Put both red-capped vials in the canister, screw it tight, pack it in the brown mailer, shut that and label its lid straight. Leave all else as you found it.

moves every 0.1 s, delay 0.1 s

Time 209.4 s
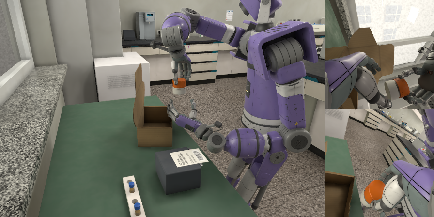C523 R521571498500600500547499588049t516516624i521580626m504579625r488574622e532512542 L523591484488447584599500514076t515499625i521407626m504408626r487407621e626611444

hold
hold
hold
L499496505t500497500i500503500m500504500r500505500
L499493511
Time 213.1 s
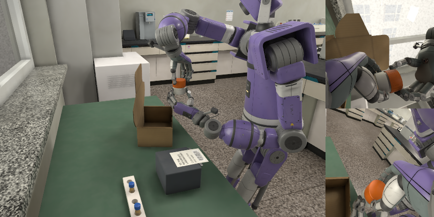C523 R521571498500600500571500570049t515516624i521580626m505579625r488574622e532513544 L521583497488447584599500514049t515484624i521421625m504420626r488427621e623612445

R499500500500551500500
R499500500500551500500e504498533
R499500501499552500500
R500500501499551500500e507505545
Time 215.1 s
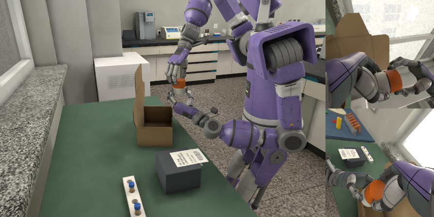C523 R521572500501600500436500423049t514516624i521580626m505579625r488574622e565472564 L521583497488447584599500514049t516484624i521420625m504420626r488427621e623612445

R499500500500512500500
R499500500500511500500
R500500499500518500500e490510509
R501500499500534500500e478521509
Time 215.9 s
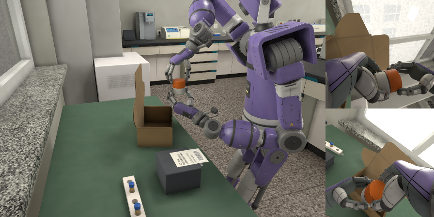C523 R521571499501600499401501489049t515516624i521580626m503579625r488574622e554481565 L521583497488447584599500514049t516483624i521420625m505420626r488427621e623612445

R501501499501552500500 Lt504459486m500517495
R500502500501552500500
R500500499501551500500
R501500499501551500500
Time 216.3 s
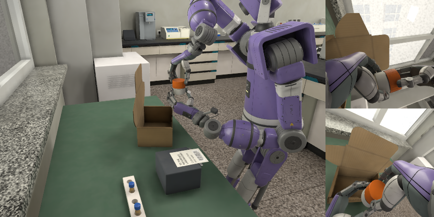C523 R521571499500600499420501559049t516516624i521580626m503578625r488574622e548485548 L521583497488447584599500514049t516483624i521420625m504420626r488427621e623612445

R501501499500547500500e486520478
R500501499500536500500e483524492
R500501500500524500500e486520499
R500500500501510500500t501529493m501489497
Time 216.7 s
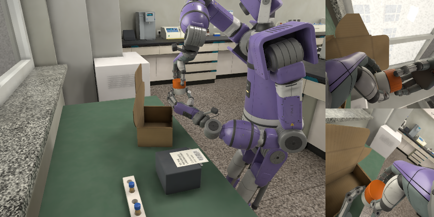C523 R521571498500600500474501597049t516516624i521580626m503578625r488574622e542492539 L522583497488447584599500514049t516484624i521420625m504420626r488427621e623612445

hold
R501500500500500500500
hold
hold
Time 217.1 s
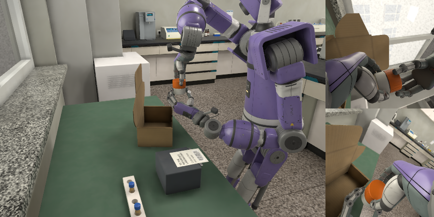C523 R521571498500600500483500599049t516516624i521580626m503578625r488574622e541494539 L522583497488447584599500514049t516484624i521420625m504420626r488427621e623612445

Rt500516497i500490499m501494499
Rt500502500i500499500m500499500
Rt500499500i500501500m500501500r500501500
Rt500499500i500501500m500501500r500502500
Rt500499500i500502500m500502500r500503500
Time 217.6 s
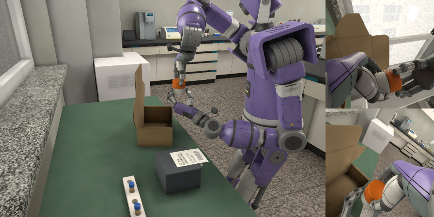C523 R521571499500600500483500599052t517514624i521582626m504580625r488574622e541494539 L522583497488447584599500514049t516484624i521420625m504420626r488427621e623612445

Rt500498500i500502500m500502500r500504500
Rt499491500i500508500m500508500r500512500
Ri500508500m500508500r500512500 Lt503458485
Rt499494500i500505499m500506500
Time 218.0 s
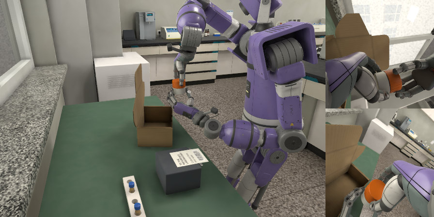C523 R521571499500600500483500599059t516511624i521586626m504583625r488580622e541494539 L521583497488447584599500514048t516484624i521420625m504420626r488427621e623612445

Ri500499499m500501500
Ri500497500
hold
Rt500501500
hold
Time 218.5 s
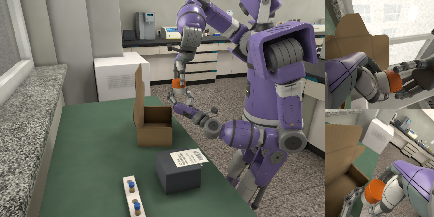C523 R521571499500600500483500599068t515505624i521588626m504588625r488589622e541494539 L521583497488447584599500514048t516483624i521420625m504420626r488427621e623612445

hold
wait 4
R499500500500489500500
R497500500500476500500
R497500500500462500500 Lt502458485
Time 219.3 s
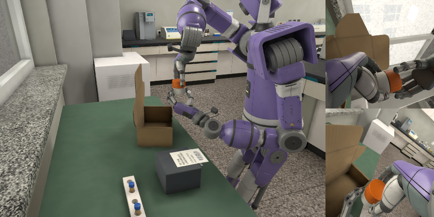C523 R521571499500600500477500597068t515506624i521588626m504588625r488589622e541494540 L521583497488447584599500514048t516483624i521420625m504420626r488427621e623612445

R499500499500452500500
R501500499500447500500
R502500499499447500500e506496541
R502500500499446500500
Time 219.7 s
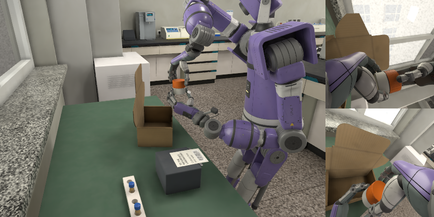C523 R520572498500600500422500563068t515506624i521588626m504588625r488589622e542492550 L521583497488447584599500514048t514483624i521420625m504420626r488427621e623612445

R501500501500447500500
R501500501500447500500e509513555
R501500501500446500500 Lt505459486
R501500501500446500500e514519552
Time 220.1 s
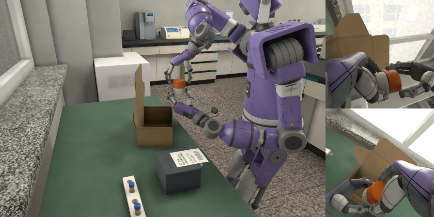C523 R521572498500600500401500489068t515506624i521588626m504588625r488589622e545495571 L521583497488447584599500514048t514483624i521420625m504420626r488427621e623612445

R500500501499448500500e515515540
R500500501499453499500
R499500501499459499500
R498500500499463500500
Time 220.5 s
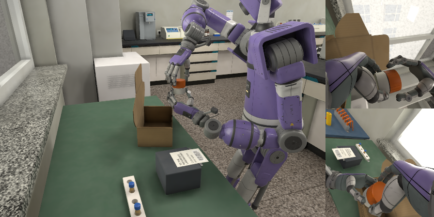C523 R522572498500600501435501424068t515506624i521588626m504588625r488589622e550501588 L521583497488447584599500514049t515483624i521420625m504420626r488427621e623612445

R498500500499462500500e489542512
R499500501500459500500e482557507
R499501503501456500500e480554496
R499501502500451500500
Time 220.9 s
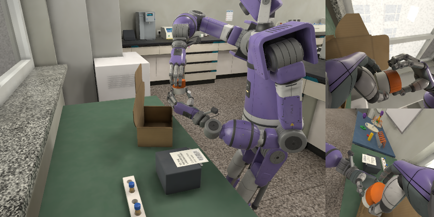C523 R522571499500600500487500401068t515506624i521588626m504588625r488589622e547517593 L521583497488447584599500514049t515483624i521420625m504420626r488427621e623612445

R500500500500447500500
R500501500500446500500e477513463
R499500500500445500500
R499500500500445501500e480500453
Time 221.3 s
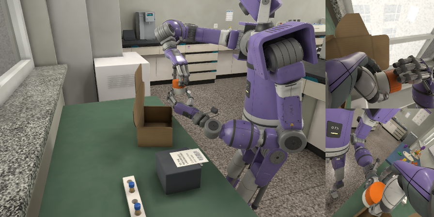C523 R522572499500600500557500418068t515506624i521588626m504588625r488589622e537530582 L521583497488447584599500514049t515483624i521420625m504420626r488427621e623612445

R499501500501445501500e484495451
R498500500501445501500
R498500499501446501500e492483454
R498501499501446502500e498465458
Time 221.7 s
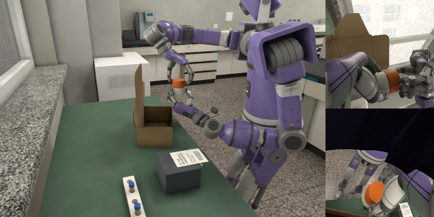C523 R521571499501600499599499485068t515506624i521588626m504588625r488589622e530530563 L521583497488447584599500514049t515483624i521420625m504420626r488427621e623612445

R499499500501446502500e503460461
R499499500501445501500e506467466
R499500500501450501500e505480476
R499501500501461501500e504488486
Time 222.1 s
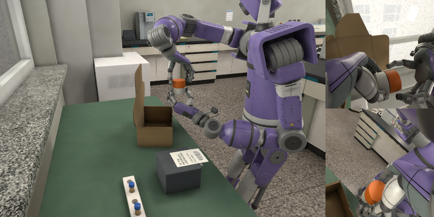C523 R521571499501600499580500560068t515506624i521588626m504588625r488589622e531516547 L521583497488447584599500514049t515483624i521420625m504420626r488427621e623612445

R499500500500474500500
R500500500500488500500 Lt506458486
hold
R500500499
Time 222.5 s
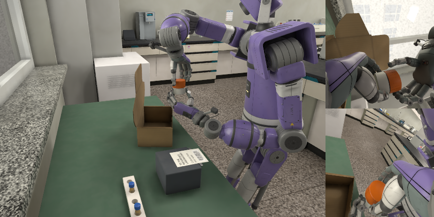C523 R520572499501600500550500587068t515506624i521588626m504588625r488589622e532513543 L521583497488447584599500514049t515483624i521420625m504420626r488427621e623612445

hold
Rt500505500i500496500m500495500r500495500
hold
Rt500505500i500496500m500495500r500495500 Lt503458486m500516496
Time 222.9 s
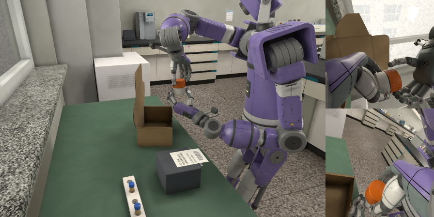C523 R520572499500600500550500587066t515507624i521587626m504587625r488588622e532513543 L521583497488447584599500514048t517484624i521420625m504420625r488427621e623612445

Rt499505500i500496500m500495500r500495500
Ri500496500m500495500r500495500
Rt500504500i500495500m500495500r500495500
Rt500499500i500501500m500495500r500495500
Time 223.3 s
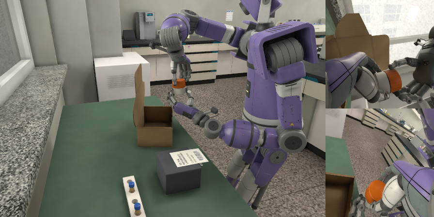C523 R520572499500600500550500587054t515513624i521582626m504581625r488581622e532513543 L521583497488447584599500514048t517484624i521420625m504420625r488427621e623612445

Rt501508500i500496500m500498500 Lt502458486
Rt501520497i500490499m501496499
Rt502530493i500484497m501493498
Rt502528494m501492498
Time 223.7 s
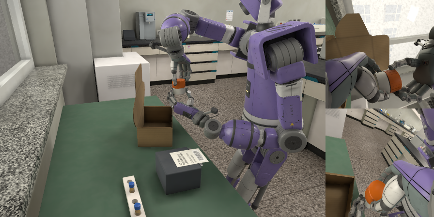C523 R520572499500600500550500587051t515515624i521581626m504579625r488576622e532513543 L521583497488447584599500514048t516484624i521420625m504420625r488427621e623612445

Rt502528494i499481497m500488498r500498500
hold
Rr500498500
hold
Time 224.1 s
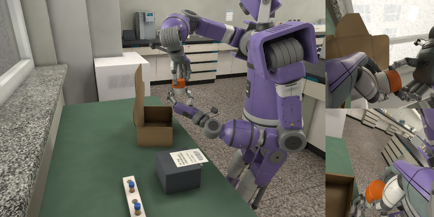C523 R520572499500600500550500587049t515516624i522581625m504579625r488574622e532513543 L521583497488447584599500514049t516484624i521420625m504420625r488427621e623612445

R500500500500505500500
R500500501500515500500e500499502
R500500501500528500500
R500500501500541500500e499502513
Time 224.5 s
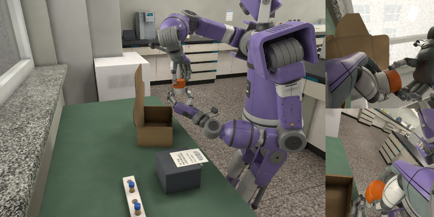C523 R520572499500600500558500582049t515516624i522580625m503579626r488574622e532513543 L521583497488447584599500514049t516484624i521420625m504420625r488427621e623612445

R501500501500550500500
R501500501500553500500e501501528
R501500501500553500500
R501500501500553500500e506497539
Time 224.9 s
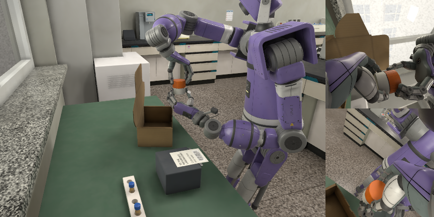C523 R521572499500600500596500528049t515516624i522580625m503579626r488574622e532515551 L521583497488447584599500514049t514484624i521420625m504420626r488427621e623612445

R502500500499552500500e508502545
R502499500500553501500t503529493i499483497m501490497
R501499500500553500500
R501500500499552500500e521488542
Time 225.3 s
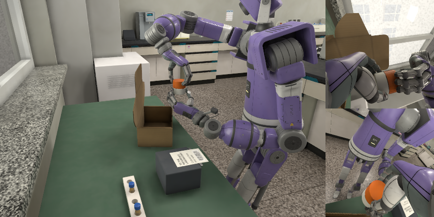C523 R521572499500600501588500452049t514515624i522580625m503579626r488574622e535515569 L521583497488447584599500514049t513484624i521421625m504420626r488427621e623612445

R502500499499553501500
R502499499500551501500e527473529
R502500499500553501500
R502500498500552501500e532445497
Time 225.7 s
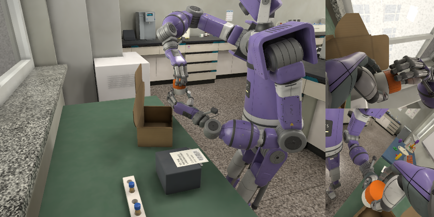C523 R521572499500600501529500404049t514515624i522580625m504579625r488574622e545507584 L522583497488447584599500514049t513484624i521421625m504420626r488427621e623612445

R502499498499545501500 Lt507458485
R501499499499528500500
R501500500500514500500
R500501500501510501500t505530493
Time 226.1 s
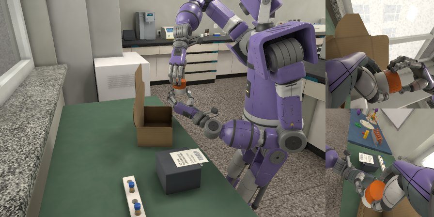C523 R522572498501600499469500405049t514515624i522580625m504579625r488574622e556487580 L522583497488447584599500514049t515484624i521421625m504420626r488427621e623612445

R501500500501510501500
R502500499501510501500
R502500499501509501500
R501500500501509501500e511484478
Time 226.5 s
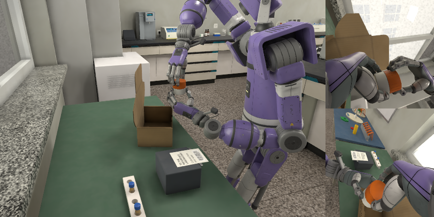C523 R521572499501600500454500411049t514515624i522580625m504579625r488574622e561478571 L522583497488447584599500514049t516484624i521421625m504420626r488427621e623612445

R500500500500509500500e509488483
R501501500500509500500e507491487
R503501500501511500500e502498496
R503501499502518500500e492510516
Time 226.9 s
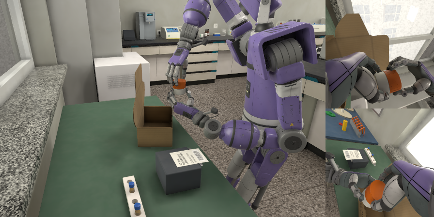C523 R521572499501600499441500419049t514515624i522580625m504579625r488574622e564473564 L521583497488447584599500514049t516484624i521421625m504420626r488427621e623612445

R500500499501526501500t506529493m501489497e483521523
R498500499500529502500e479524518
R498499499500535502500e477522505
R499500498501545501500e477514483
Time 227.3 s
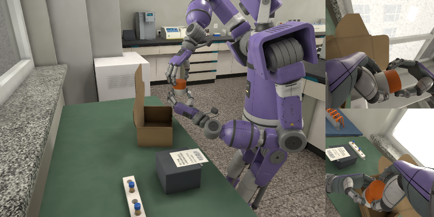C523 R521572499501600500418501443049t515516624i522580625m504579625r488574622e559479571 L522583497488447584599500514049t515484624i521421625m504420626r488427621e623612445

R499500498501550501500
R499499498501552501500e485501455
R499500499501546501500e480512465
R499500500501535501500
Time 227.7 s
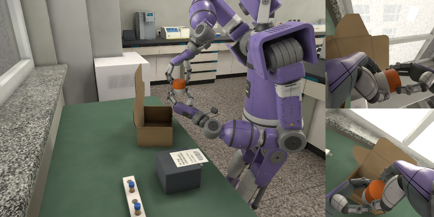C523 R521572498501600499401501510049t516516624i522580625m504579625r488574622e551483560 L521583497488447584599500514049t517484624i521421626m504420626r488427621e623612445

R499500500501522501500
Lt502458486i500528493
hold
hold
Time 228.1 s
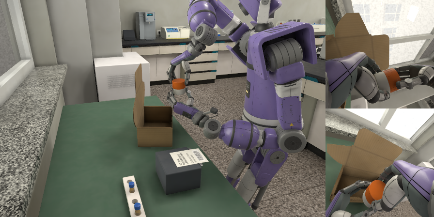C523 R521572498500600499410501544049t513516624i522580625m504579625r488574622e547485552 L521583497489447584599500514048t518484624i521420626m504420626r488427621e623612445

R499501501501504500500
R499501501501523500500t508531492i498481497m500488497
R499500500500540500500 Lt501458486
R499500499501531501500
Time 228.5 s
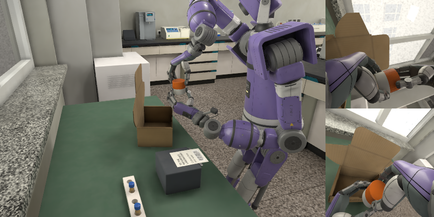C523 R521572499501600500416501555049t513516624i522580625m505579625r488574622e547486549 L521583497489447584599500513048t518484624i521420626m504420626r488427621e623612445

Rt516532492m499486497
R501501502501504500500t520532492 Lt498458486
Rt522532492
hold
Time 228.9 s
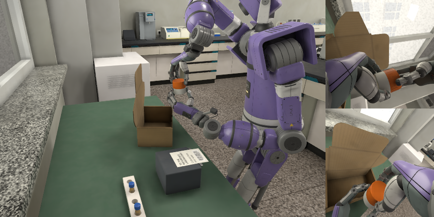C523 R520572498500600500433500574048t505517623i523579625m505580625r488574622e546487544 L522583497490447584599500512048t519484624i521420626m503421626r488427621e622612444

Rt524532492 Lt497468491i500522495m501512496
Lt498489498i500508499m500504499
Rt523533491i496482497 Lt500501500i500499500m500499500r500499500
Lt500502500m500499500r500498500
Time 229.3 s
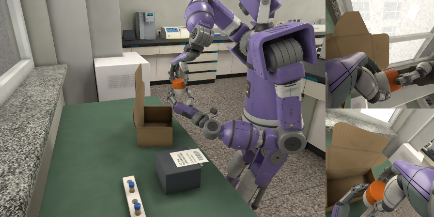C523 R521572498500600500433500574048t508516624i523579625m505580625r488574622e546487544 L522583497490447584599500511049t519484624i520419626m503420626r488427621e622612444

Rt512531491i497479496m499488497 Lt498503500i500498500m500498500r500497500
Rt500531491i500479496m500492498 Lt499502500i500499500m500498500r500497500
Rt494530492m501494498 Lt499506500i501497500m501495499r500493500
Rt492530493 Lt498511500i501491500m501490499r500487500
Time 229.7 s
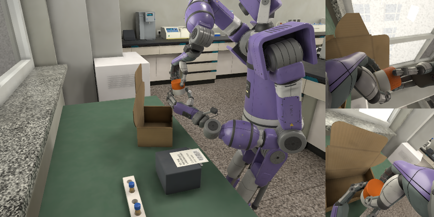C523 R521572498501600500434500575046t530517624i518581625m502574624r488574622e546487543 L521583497488447584599500514055t519486624i520415626m503417626r488424621e623612445

Rt491530492 Lt497511500i501487499m501488499r500486500
Li500490499m501493499r500490500
Rt493530492m502491498 Lt498503501i500499500m501500500
Li500504500m500503500
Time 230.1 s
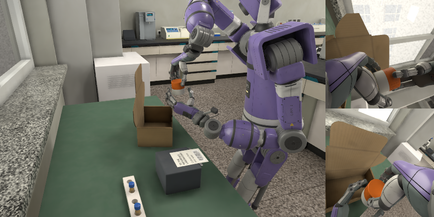C523 R521572498500600500434500576048t523517624i519581625m502577625r488574622e546487543 L521583497488447584599500514078t517498624i521403625m504406625r488409622e623612445

Li500506500
Lt499499500
hold
Rt498530492i501479497
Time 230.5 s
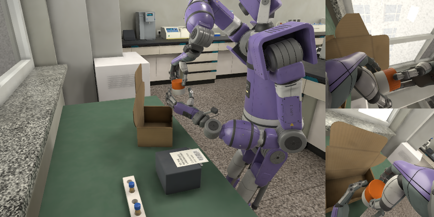C523 R521572498500600500434500576048t519517624i520581625m503578625r488574622e546487543 L521583497488447584599500514075t515499625i521408625m504408625r488408622e623612445

hold
Rt498530492
Rm501488497
Rt501530492
